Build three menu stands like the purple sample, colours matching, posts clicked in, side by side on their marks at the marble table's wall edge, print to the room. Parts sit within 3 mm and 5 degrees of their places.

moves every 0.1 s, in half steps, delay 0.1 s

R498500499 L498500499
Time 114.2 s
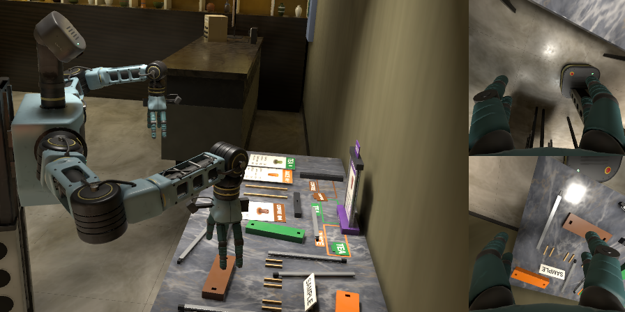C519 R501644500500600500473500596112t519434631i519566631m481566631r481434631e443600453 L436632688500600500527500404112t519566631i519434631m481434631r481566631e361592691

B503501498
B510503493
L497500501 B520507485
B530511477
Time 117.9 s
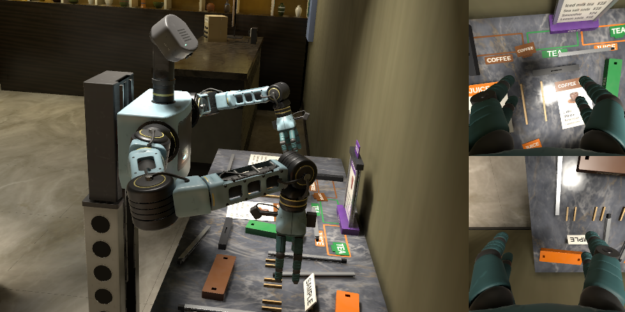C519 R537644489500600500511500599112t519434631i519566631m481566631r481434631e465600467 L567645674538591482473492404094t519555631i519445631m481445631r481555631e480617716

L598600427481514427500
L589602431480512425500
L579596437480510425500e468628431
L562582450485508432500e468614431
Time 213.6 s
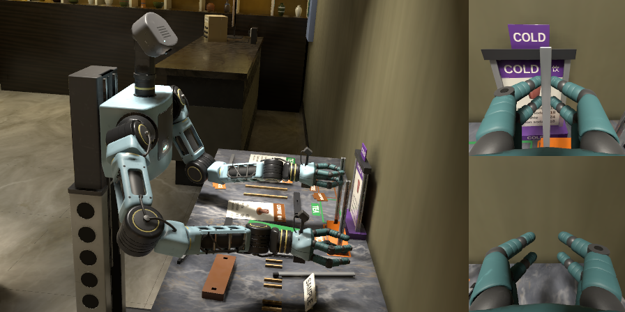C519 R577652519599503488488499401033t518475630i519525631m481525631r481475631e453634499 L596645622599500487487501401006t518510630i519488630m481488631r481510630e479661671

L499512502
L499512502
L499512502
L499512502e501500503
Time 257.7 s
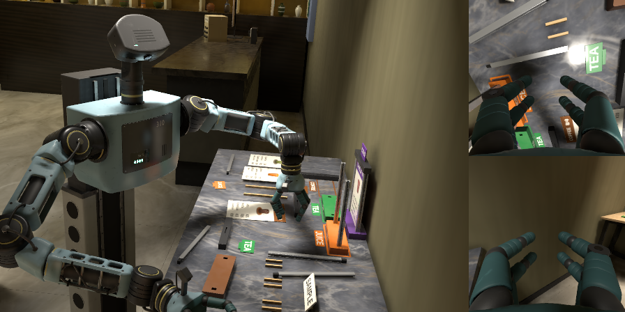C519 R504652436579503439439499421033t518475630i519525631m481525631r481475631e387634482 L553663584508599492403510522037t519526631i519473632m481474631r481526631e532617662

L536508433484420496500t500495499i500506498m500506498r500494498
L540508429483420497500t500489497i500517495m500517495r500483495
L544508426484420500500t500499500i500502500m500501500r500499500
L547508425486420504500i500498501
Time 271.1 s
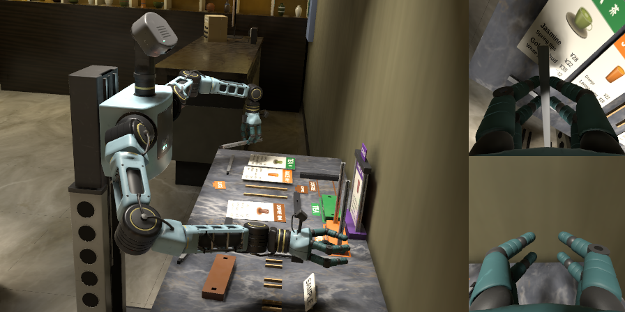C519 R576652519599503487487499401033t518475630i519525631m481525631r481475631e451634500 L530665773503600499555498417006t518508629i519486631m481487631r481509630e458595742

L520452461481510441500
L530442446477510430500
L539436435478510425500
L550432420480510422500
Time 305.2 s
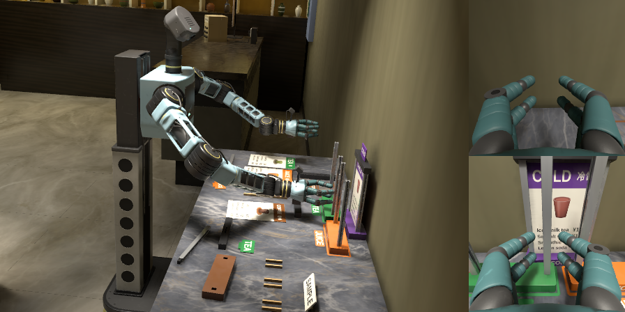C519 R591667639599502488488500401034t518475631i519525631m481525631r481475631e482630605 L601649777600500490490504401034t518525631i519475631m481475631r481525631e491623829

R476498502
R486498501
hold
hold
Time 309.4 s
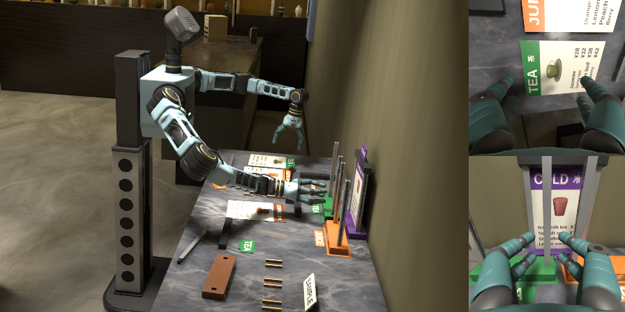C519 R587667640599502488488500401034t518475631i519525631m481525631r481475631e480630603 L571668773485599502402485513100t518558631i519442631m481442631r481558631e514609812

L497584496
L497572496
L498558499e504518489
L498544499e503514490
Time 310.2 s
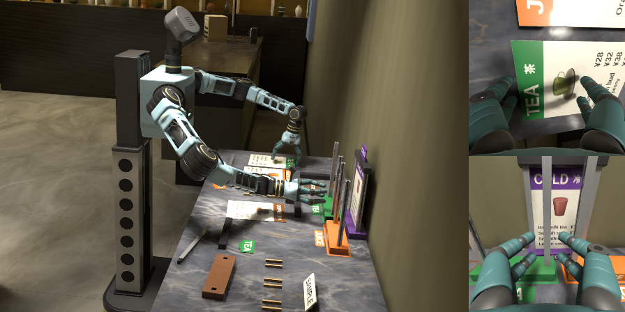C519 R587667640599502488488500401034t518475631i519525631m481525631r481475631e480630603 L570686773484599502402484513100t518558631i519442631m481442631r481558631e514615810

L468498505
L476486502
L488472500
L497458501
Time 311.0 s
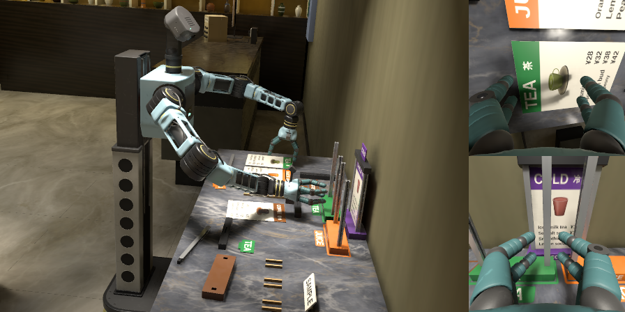C519 R587667640599502488488500401034t518475631i519525631m481525631r481475631e480630603 L566678773485599502402484512100t518558631i519442631m481442631r481558631e512612815

hold
hold
hold
hold
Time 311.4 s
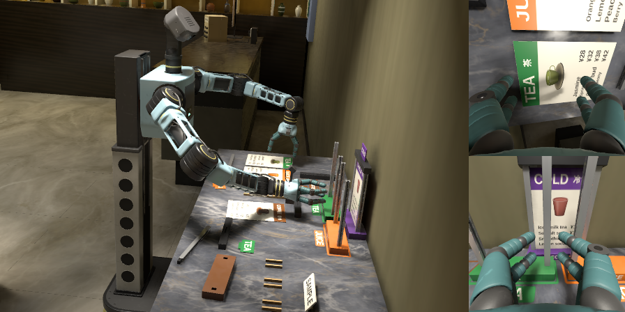C519 R587667640599502488488500401034t518475631i519525631m481525631r481475631e480630603 L566675773484599502402484512100t518558631i519442631m481442631r481558631e512611815

R474482501502500497500
R445464504503500495500
R411438507
R389424509e442456449
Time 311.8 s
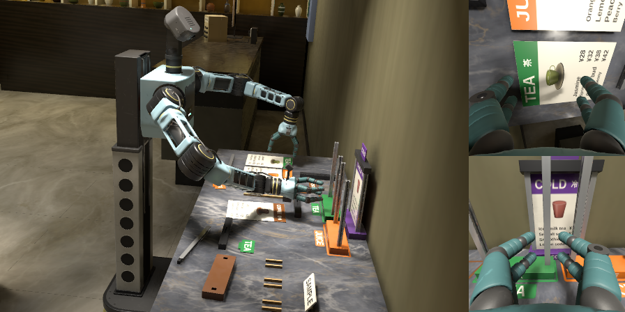C519 R581663640599501489488501401034t518475631i519525631m481525631r481475631e476628600 L566675773484599502402484512100t518558631i519442631m481442631r481558631e512611815

R392424513500500500500
R408438513498500503500
R440460510
hold
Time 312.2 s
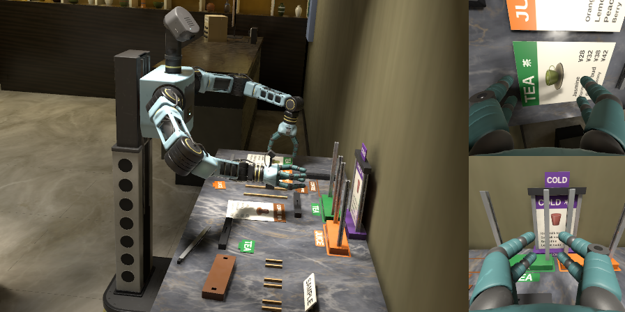C519 R566653642599502488488500401034t518475631i519525631m481525631r481475631e468621593 L566675773484599502402484512100t518558631i519442631m481442631r481558631e512611815

hold
R496496500498500499500
hold
hold
hold
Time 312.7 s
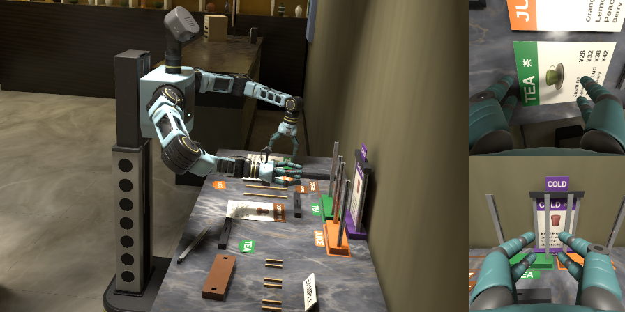C519 R564652642599502489489500401034t518475631i519525631m481525631r481475631e467621593 L566675773484599502402484512100t518558631i519442631m481442631r481558631e512611815

R497492501e502494501 L497492501e501488498
R497480501e502482501 L497480501e501478498
R497464501e502466501 L497464501e501462498
R497450501e502452501 L498448499e501452498
R498436499e500442500 L498434499e501442498
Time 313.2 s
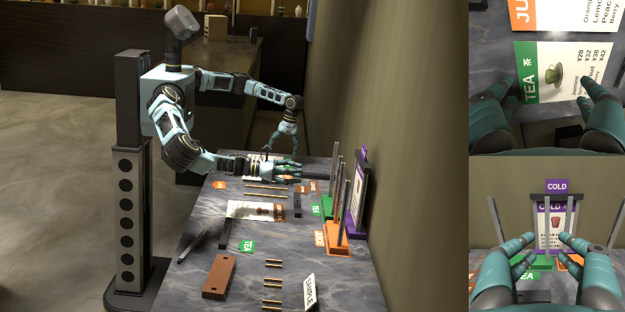C519 R564649642599502489489499401034t518475631i519525631m481525631r481475631e467616593 L566672773484599502402484512100t518558631i519442631m481442631r481558631e512606815

R498430499e500438500 L498430499e501438498
R498428499e500436500 L497430501e501436498
R497434501e502438501 L497434501e501438498
R499434502e502438501 L497434501e501438498
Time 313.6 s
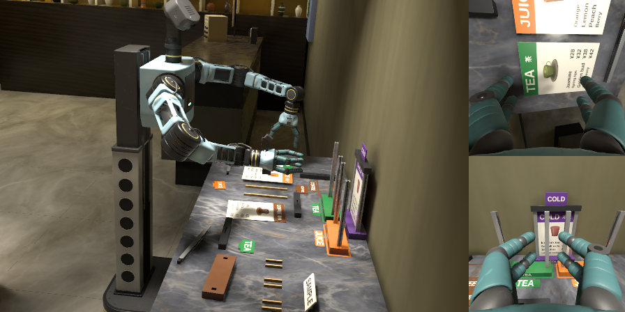C519 R564638642599502488488499401034t518475631i519525631m481525631r481475631e466606593 L566661773484599502402484512100t518558631i519442631m481442631r481558631e512597815

R499438502e503438502 L498436499e502438497
R497436501e502438501 L498436499e502436497
R497438501e502438501 L498438499e502438497
R497436501e502438501 L497436501e501436498
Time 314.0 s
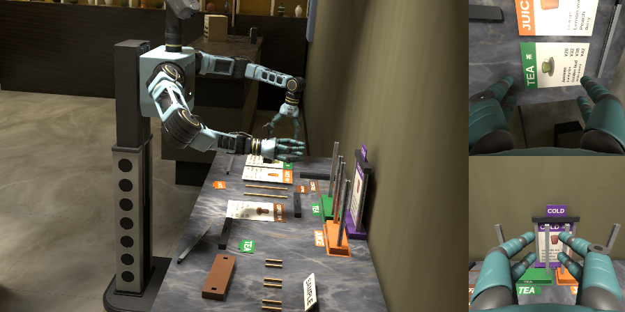C519 R564629642599502489489499401034t518475631i519525631m481525631r481475631e466597593 L566651773484599502402484512100t518558631i519442631m481442631r481558631e512587815

R498434499e502438501 L497436501e501438498
R498436499e502440501 L497438501e501438498
R498438499e502440501 L497440501e502440497
R497446501e503444502 L500446500e502442497
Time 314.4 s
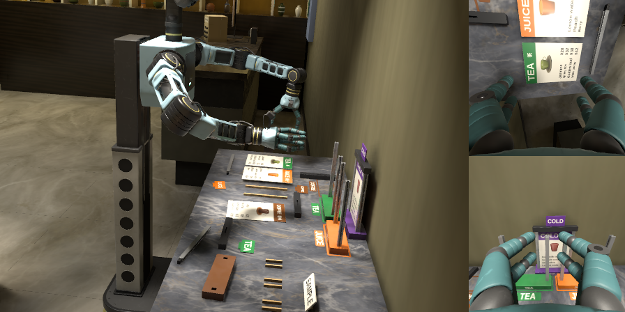C519 R564619642599502488488499401034t518475631i519525631m481525631r481475631e466587593 L566642773484599502402484512100t518558631i519442631m481442631r481558631e512577816

R497458501e505452503 L500456500e503450495
Re505468503
L497486501
hold
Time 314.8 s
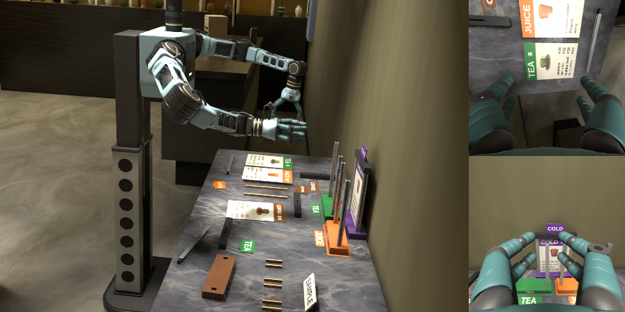C519 R564613642599502489489500401034t518475631i519525631m481525631r481475631e467581593 L566635773484599502402484512100t518558631i519442631m481442631r481558631e512571815

hold
hold
B500500502
B502500508
B504500519
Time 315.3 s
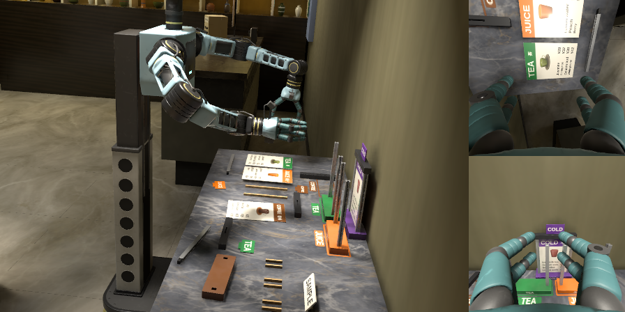C519 R565613643599502489489500401034t518475631i519525631m481525631r481475631e468581593 L566635774484599502402484512100t518558631i519442631m481442631r481558631e511570816

B507501532
B509502543
B511502553
B512502562
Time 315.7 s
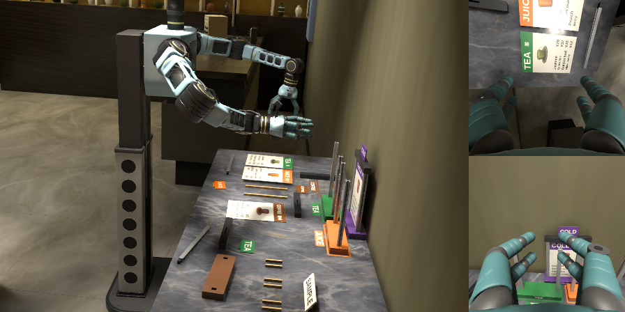C519 R574613656600502499499500400034t518475631i519525631m481525631r481475631e485581598 L563635786484599501401484502100t518558631i519442631m481442631r481558631e503570824

B514502570
B515503576
B516503580
B516504582
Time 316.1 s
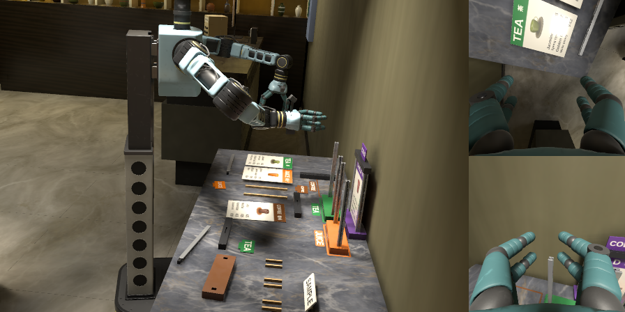C519 R589612686598502519519500402034t518475631i519525631m481525631r481475631e515581612 L551635811484599497403484482100t518558631i519442631m481442631r481558631e484570837

B517503582
B517503581
B516503578
B515503574
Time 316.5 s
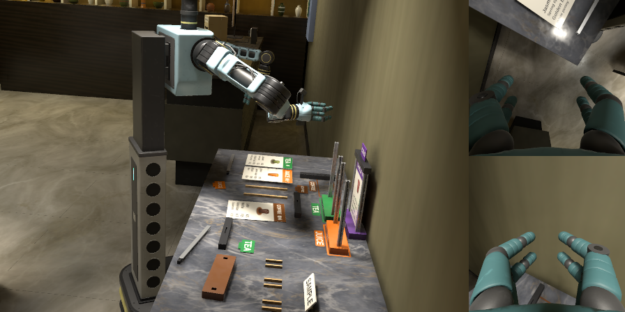C519 R599612724591502541541499409034t518475631i519525631m481525631r481475631e544581634 L533635837486599494410484460100t518558631i519442631m481442631r481558631e462570846

B513503567
B512502559
B510502549
B508501539
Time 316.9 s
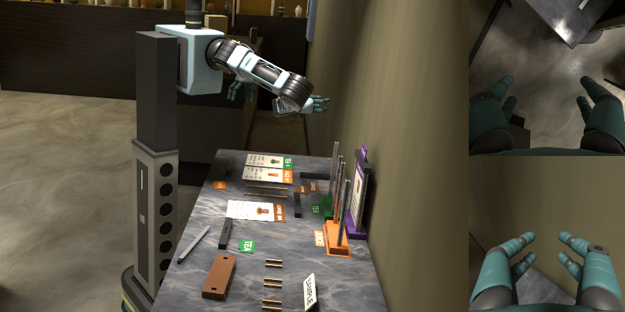C519 R600612755582502558558499418034t518475631i519525631m481525631r481475631e562581655 L514635854487599491419484444100t518558631i519442631m481442631r481558631e444570849

R499498497 B505501528
B503500516
hold
hold
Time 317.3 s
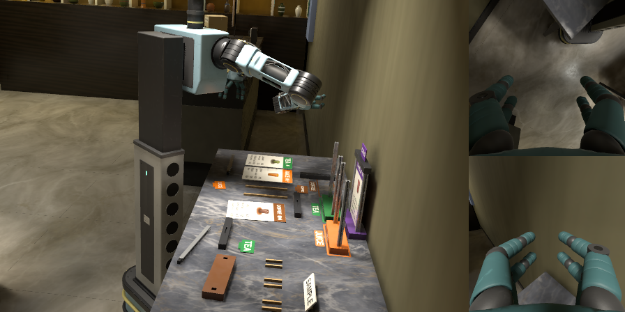C519 R599612767577502563563499423034t518475631i519525631m481525631r481475631e566581662 L506635859488599490423484438100t518558631i519442631m481442631r481558631e438570849

hold
hold
hold
L500504491497514498500t500495500i500505500m500505500r500495500
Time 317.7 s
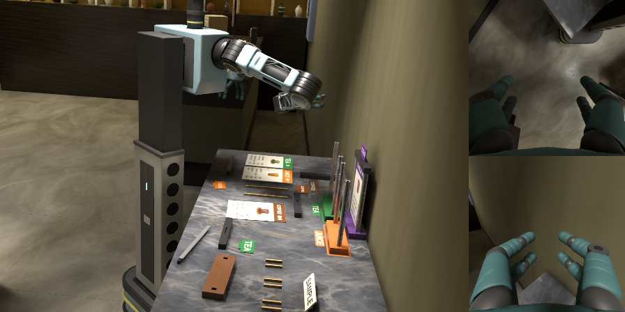C519 R599612766578502563563500422034t518475631i519525631m481525631r481475631e566581662 L506635859488599490423484438100t518558631i519442631m481442631r481558631e438570849

L502510480494530499500t500488500i500512500m500512500r500488500
L503522463489548496500t500488500i500512500m500512500r500488500
L505534446487562495500t500488500i500512500m500512500r500488500
L507546426485570494500t500488500i500512500m500512500r500489500
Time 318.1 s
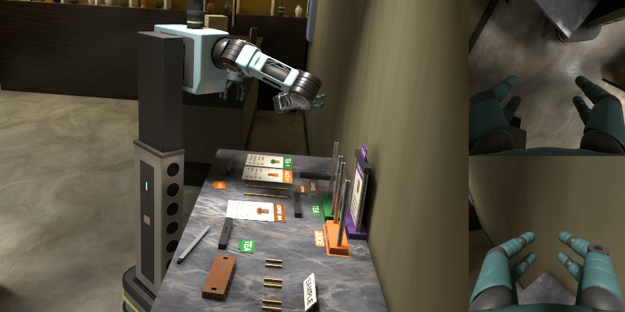C519 R599612766578502563563500422034t518475631i519525631m481525631r481475631e566581662 L507637856487599489414483452078t518547631i519452631m481452631r481548631e439572849

L512556410484574491500t500488500i500512500m500512500r500488500
L515564391485576489500t500488500i500512500m500512500r500488500
L519568377486574488500t500488500i500512500m500512500r500488500
L521568365489572487500t500488500i500512500m500512500r500488500e536534486
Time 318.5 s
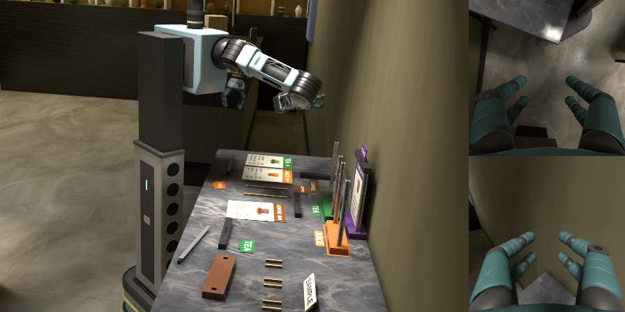C519 R599612766578502563563499422034t518475631i519525631m481525631r481475631e566581662 L509646842486598486402485491051t518532631i519465631m481465631r481535631e442577847

L525566358492566486500t500488500i500512500m500512500r500488500e545534482
L527562354493562487500t500488500i500512500m500512500r500487500e551534478
L529560351496560486500t500494500i500511500m500511500r500488500
L530556349499558486500t500496500i500505500m500505500r500494500
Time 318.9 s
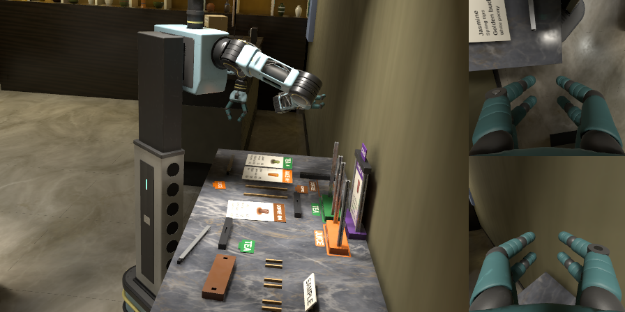C519 R599612766578502563563500422034t518475631i519525631m481525631r481475631e566581662 L513656820488598487404492527023t518518631i519479631m481479631r481521631e449582844

L531554350503556483500r500498499
L531554350505558482500t500494498i500507497m500507497r500493497
L533552356508558482500t500499500i500501500m500501500r500499500
L527548375510554483500t500496498i500507498m500507498r500493498
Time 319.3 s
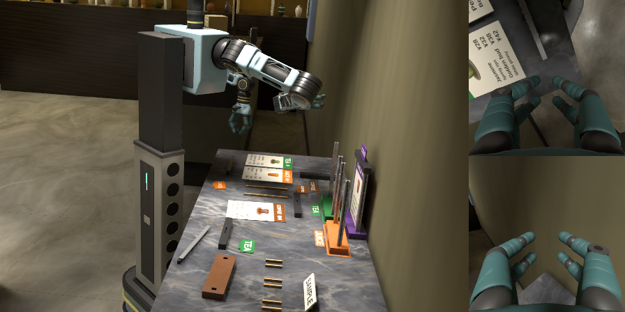C519 R599612766578502563563500422034t518475631i519525631m481525631r481475631e566581662 L518666797492599492417498556013t518513631i519485630m481485630r481515630e461589837

L521542402511546485500t500502501i500499501m500499501r500501501e561522449
L513532436509534489500
L508522461507524492500i500498501
L502514480503516495500
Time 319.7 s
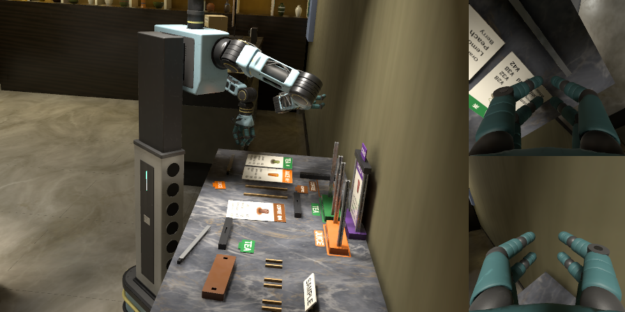C519 R599612766578502563563500422034t518475631i519525631m481525631r481475631e566581662 L522672782498600499433500574013t518514631i519486631m481486631r481514630e469592830

L499508490502508497500
hold
L498500499
hold
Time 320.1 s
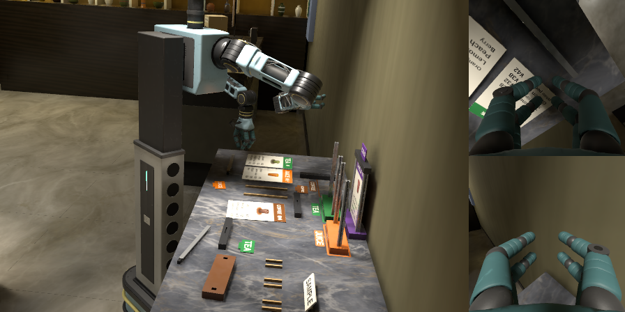C519 R599612766578502563563500422034t518475631i519525631m481525631r481475631e566581662 L522674780500600500437500577013t518515631i519485631m481485631r481515631e469593829

hold
hold
hold
hold
L496500503
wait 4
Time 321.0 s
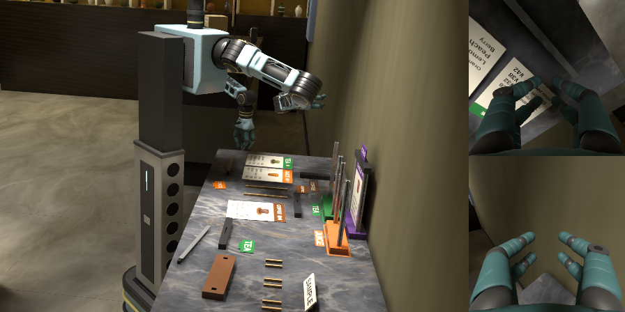C519 R599612766578502563563500422034t518475631i519525631m481525631r481475631e566581662 L522674780500600500437500577013t518515631i519485631m481485631r481515631e469593829

R497500505500498500500
R494502519502492501500
R490506542501480503500
R483512566502468505500
R477518590500456509500
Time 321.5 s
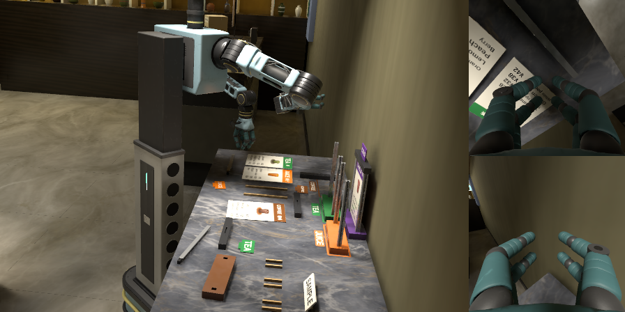C519 R598613771572502569569501428034t518475631i519525631m481525631r481475631e567581664 L522674780500600500437500577013t518515631i519485631m481485631r481515631e469593829

R467528608498446512500
R457536621493436517500
R446548625485428519500
R437560620476422523500
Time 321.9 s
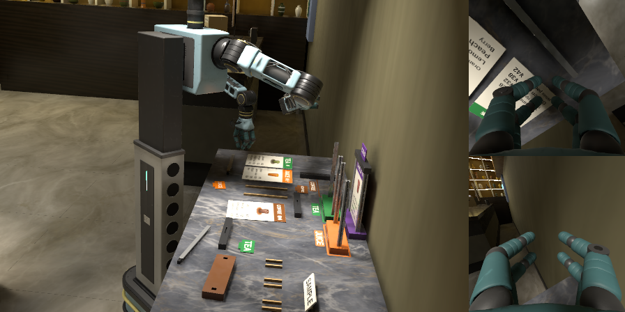C519 R592619789548508588588505452034t518475631i519525631m481525631r481475631e569583671 L522674780500600500437500577013t518515631i519485631m481485631r481515631e469593829

R430572608464420528500
R429584586453420531500
R431592562440424533500e510500584
R438594532429432533500e508496587
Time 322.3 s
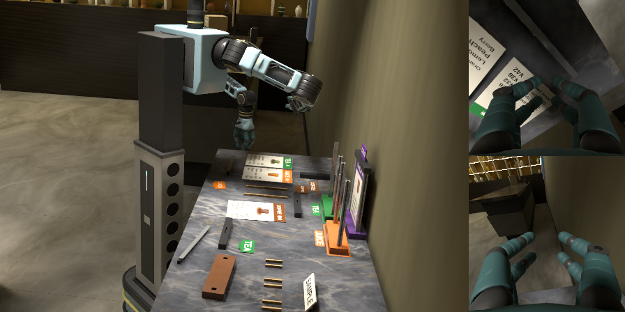C519 R581632805505532595599514490034t518475631i519525631m481525631r481475631e571585682 L522674780500600500437500577013t518515631i519485631m481485631r481515631e469593829

R451592502420440533500e507486589
R465584473412450531500e503488589
R477570451407460526500e499486587
R487552433407470523500e496488585
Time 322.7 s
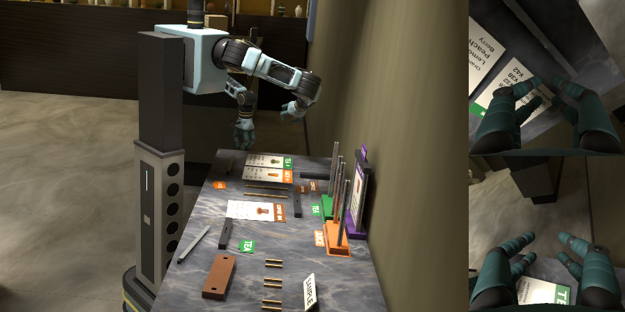C519 R574646804471566569595531510034t518475631i519525631m481525631r481475631e571583695 L522674780500600500437500577013t518515631i519485631m481485631r481515631e469593829

R497534423409478520500e493486578
R502518419413484515500e489488572
R506502423422490511500e489486565
R504490431433494508500e491486557
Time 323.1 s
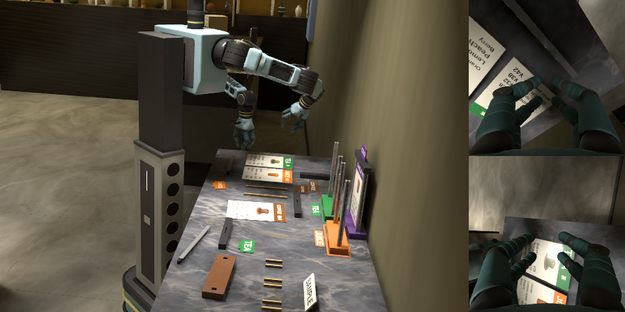C519 R574651791458586530590543502034t518475631i519525631m481525631r481475631e571581706 L522674780500600500437500577013t518515631i519485631m481485631r481515631e469593829

R505484443446496506500e491488545
R504486456459498504500
R501488473473498503500
hold
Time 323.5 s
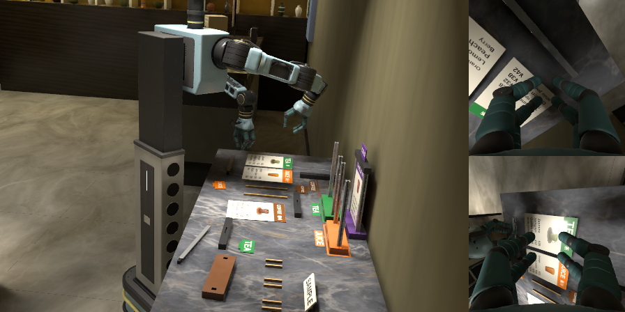C519 R575650783455589507589546492034t518475631i519525631m481525631r481475631e570580711 L522674780500600500437500577013t518515631i519485631m481485631r481515631e469593829

R497496494
hold
hold
hold
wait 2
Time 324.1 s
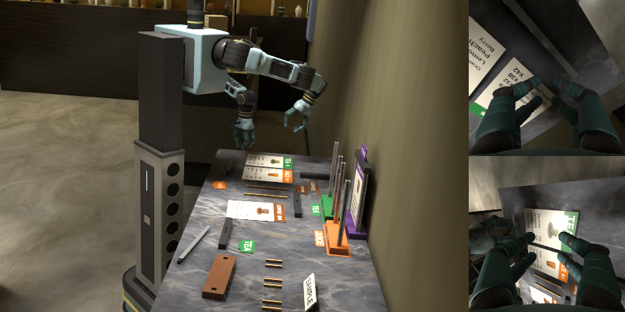C519 R575649782455589505588546491034t518475631i519525631m481525631r481475631e569579712 L522674780500600500437500577013t518515631i519485631m481485631r481515631e469593829

R496500500
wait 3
Rt500502500i500498500m500498500r500502500
Rt500504499i500494499m500494499r500506499
Rt500502500i500498500m500498500r500501500
hold
Rr500499501
Rt500499500
hold
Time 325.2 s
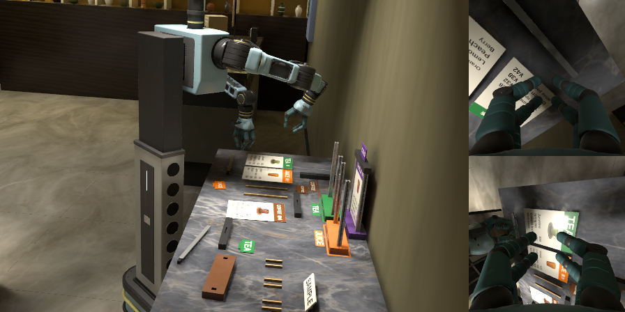C519 R575649782455589505588546491029t518477631i519522631m481522631r481477631e569579712 L522674780500600500437500577013t518515631i519485631m481485631r481515631e469593829

hold
L499516497500502500500
L500534496500504500500
L502548492
L502552492501506498500
L501548494
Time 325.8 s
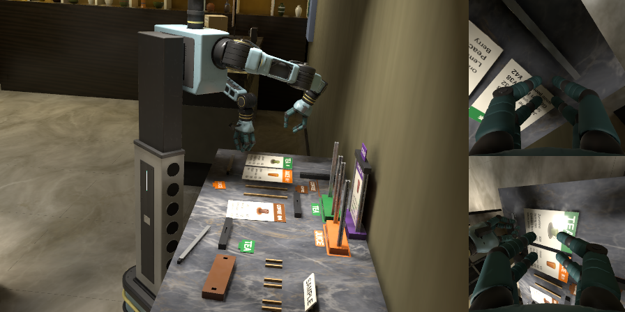C519 R575649782455589505588546491030t518477631i519522631m481522631r481477631e569579712 L523679780499600500438500578013t518515631i519485631m481485631r481515631e470596827

L497540496
L497530498
L496520500
L496514500
